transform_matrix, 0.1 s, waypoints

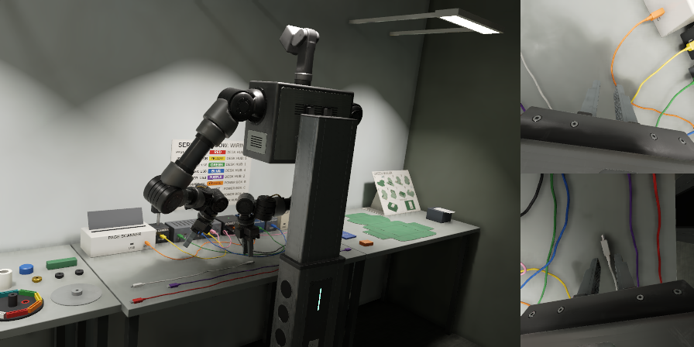R 190 68 815, 2 -18 -98, -100 -6 -1, 24. L 294 289 845, 29 39 -88, 81 -59 0, 24. Base. Camera -1191 1019 1436, 81 -57 -17, -56 -82 10
right matrix: 0.062 -0.998 0.018 0.190 -0.982 -0.064 -0.179 0.068 0.180 -0.007 -0.984 0.815; gripper: 0.024
left matrix: 0.511 0.811 0.285 0.294 0.711 -0.586 0.390 0.289 0.483 0.003 -0.875 0.845; gripper: 0.024
base: 0.000 0.000 0.000

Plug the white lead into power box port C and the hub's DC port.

right matrix: 0.058 -0.998 0.013 0.190 -0.982 -0.060 -0.178 0.068 0.178 -0.003 -0.984 0.816
left matrix: 0.460 0.850 0.256 0.277 0.747 -0.526 0.406 0.319 0.480 0.005 -0.877 0.843
